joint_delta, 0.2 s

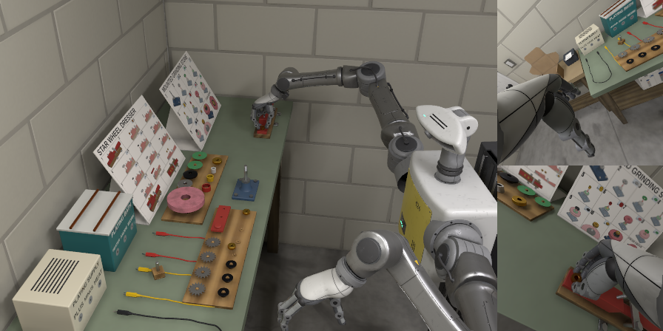R joints 81 106 -98 78 119 -44 -8, 520 -771 49, -3 7 -100, 98 -18 -4, 14, tips 16 35 134, 26 68 135, 7 63 135, -11 46 60. L joints 18 89 21 137 89 -93 52, 461 401 202, 0 0 -100, -100 0 0, 104, tips 9 10 133, 25 -112 135, 7 -113 135, -11 -113 131. Torso joints 614. Base. Camera 610 1180 1083, -1 -85 -53, -100 2 0

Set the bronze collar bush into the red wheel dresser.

R499499499499501500499486t500501500i500500501m500500501r500499501 L501501499500500500500500 B500500500
